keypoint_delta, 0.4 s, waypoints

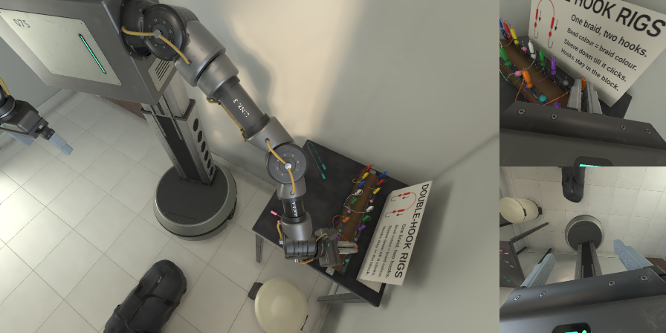R -533 500 355, 0 100 0, -97 0 25, 110. L 313 834 162, 94 34 4, 4 0 -100, 8. Base. Camera 1689, -2 87 49, 100 3 0

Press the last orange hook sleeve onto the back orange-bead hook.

R501500500 L500512501499502503499502494
